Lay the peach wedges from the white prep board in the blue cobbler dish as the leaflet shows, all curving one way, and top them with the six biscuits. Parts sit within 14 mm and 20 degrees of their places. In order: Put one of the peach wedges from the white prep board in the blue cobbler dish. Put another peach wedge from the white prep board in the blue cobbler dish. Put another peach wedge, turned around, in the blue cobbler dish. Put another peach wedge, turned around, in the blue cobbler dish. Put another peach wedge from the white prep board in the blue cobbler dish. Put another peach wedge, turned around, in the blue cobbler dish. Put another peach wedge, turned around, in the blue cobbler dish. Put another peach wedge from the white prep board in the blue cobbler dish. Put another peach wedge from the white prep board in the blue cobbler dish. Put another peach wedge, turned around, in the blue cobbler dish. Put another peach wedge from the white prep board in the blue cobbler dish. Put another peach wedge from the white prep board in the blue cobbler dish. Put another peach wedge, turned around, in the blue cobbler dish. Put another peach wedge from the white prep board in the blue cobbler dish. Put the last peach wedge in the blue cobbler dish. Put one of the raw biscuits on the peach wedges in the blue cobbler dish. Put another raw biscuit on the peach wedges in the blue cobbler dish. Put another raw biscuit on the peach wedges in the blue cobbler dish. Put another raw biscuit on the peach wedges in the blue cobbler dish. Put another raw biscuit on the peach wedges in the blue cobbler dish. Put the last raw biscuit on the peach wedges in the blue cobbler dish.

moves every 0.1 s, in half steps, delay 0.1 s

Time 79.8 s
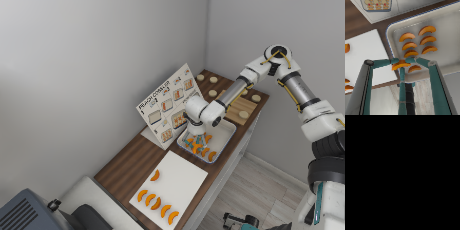C551 R519730381500600500599500513024t500481699i514508699m482510700e600635419

R621522593500508500500e649540525
R602540578502508499500i496501499
R572548552
R540546528501504498500
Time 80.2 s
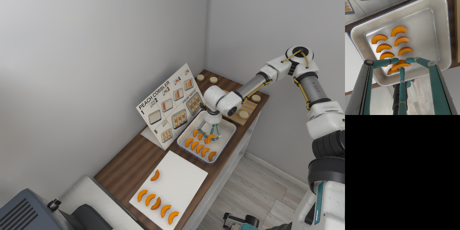C551 R541734398500600499600500508024t500481699i514508699m482510700e625641424

R517530509
R507516502
hold
Rm508496497
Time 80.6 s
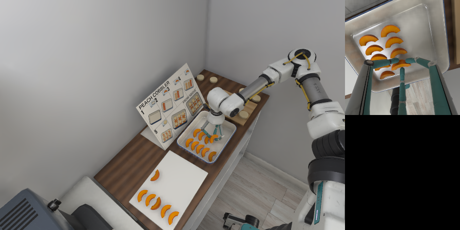C551 R544739400501600500600499507024t500481699i514509699m482510700e629644425

hold
hold
R501516498500494500500
R501532498501488502500
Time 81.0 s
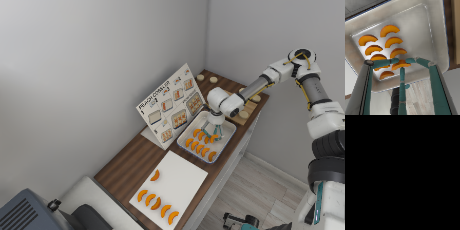C551 R544739400501600500600499507024t500481699i514509699m482510700e629644425

R501542498501486502500
R501540498501488502500
R501530498
R501522496
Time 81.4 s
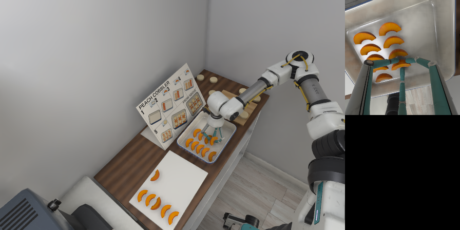C551 R544745401500600500599500513024t500481699i514509699m482510700e629646425

hold
hold
hold
hold
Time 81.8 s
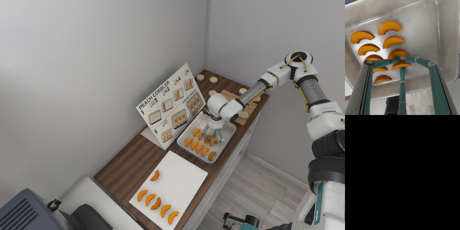C551 R544747400500600500599500514024t500481699i514509699m482510700e628648425

Rt500501500i498500500m504498499
Rt500501500i500500501m500500501
Rt500499500i501501500m499501500
Rt500498500i501501500m498501500
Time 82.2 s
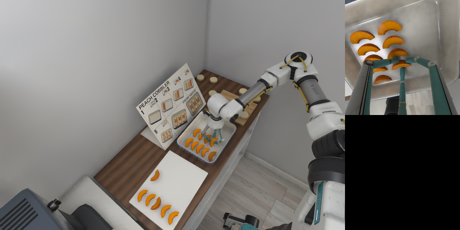C551 R544748400500600500599500514025t500481699i515509700m482511700e628648425

Rt500497500i502501500
Rt500498500i501501500m498501500
R501498498
hold
R501490498t500501500
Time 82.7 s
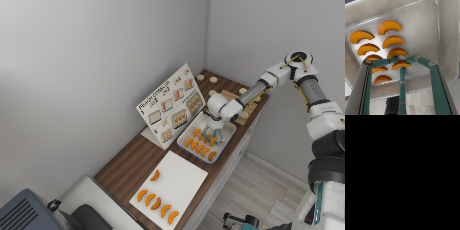C551 R544748400500600500599500514030t500478699i516510699m479512700e628648425

R499476496
R488450489500508500500t500501500i503501500m501500500e499478498
R470420477500524500500t500499500e480464496
R447408461500550500500i503501500e450454492
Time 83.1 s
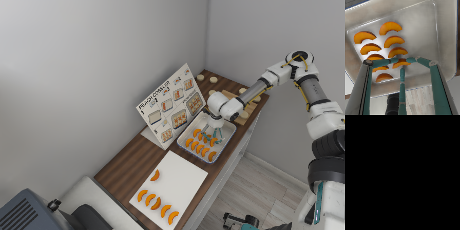C551 R544744400500600500599500512030t500479699i517511699m479512700e629647425

R423416445500578500500e421448488
R404436430499602498500t500499501
R391458422499618498500
R386478417499630498500t500499500e367466466
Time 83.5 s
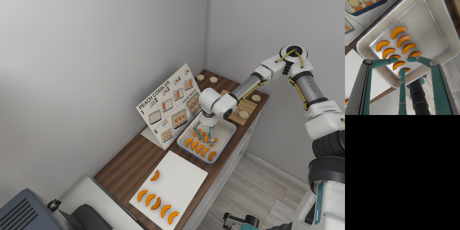C551 R531731392500600500595500470033t500478700i519511699m480512700e618639423

R383490416500638500500e367470458
R381494416501644502500e368472449
R383494416502646501500
R383496416501648502500
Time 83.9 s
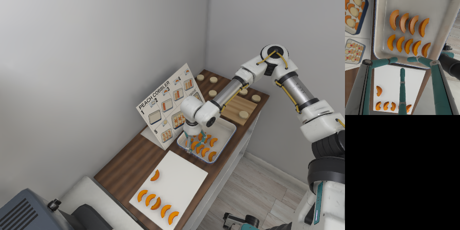C551 R515730381501600500558499419033t500477699i520511699m480512700e596633417

R383498416500650500500e379488429
R383500416500650500500e383490422
R383498416501646502500e385490413
R383498414501642502500e391494407
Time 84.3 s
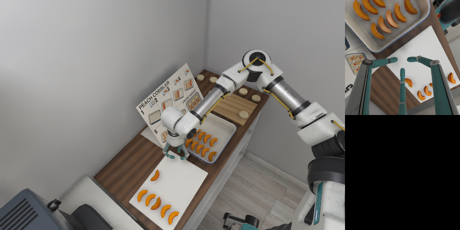C551 R494730366501600500471500404033t500477699i520511699m480512700e575630406

R383500416501636502500e396500402
R389510420501624502500
R399524428501610502500
R422534442501588502500
